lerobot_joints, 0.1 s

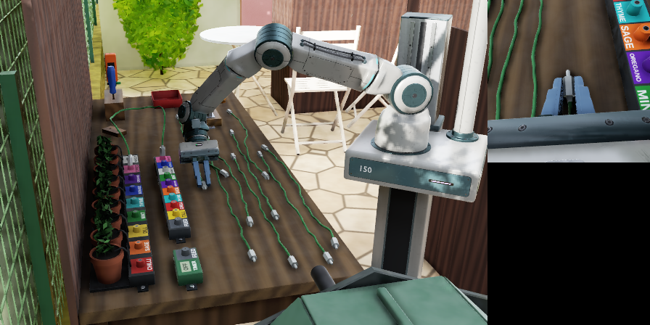R joints 60 67 -27 77 66 85 28, 338 -484 15, 57 47 -67, 64 -77 0, 15. Torso joints 563. Base. Camera 1598 256 699, -83 -40 -39, -44 90 0
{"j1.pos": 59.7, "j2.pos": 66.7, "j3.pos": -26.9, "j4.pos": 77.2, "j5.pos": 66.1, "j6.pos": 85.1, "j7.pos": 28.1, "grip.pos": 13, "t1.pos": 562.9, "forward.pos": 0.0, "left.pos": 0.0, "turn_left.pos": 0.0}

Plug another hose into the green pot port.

{"j1.pos": 58.8, "j2.pos": 64.3, "j3.pos": -27.6, "j4.pos": 78.4, "j5.pos": 64.9, "j6.pos": 85.2, "j7.pos": 28.4, "grip.pos": 0, "t1.pos": 563.0, "forward.pos": 0.0, "left.pos": 0.0, "turn_left.pos": 0.0}
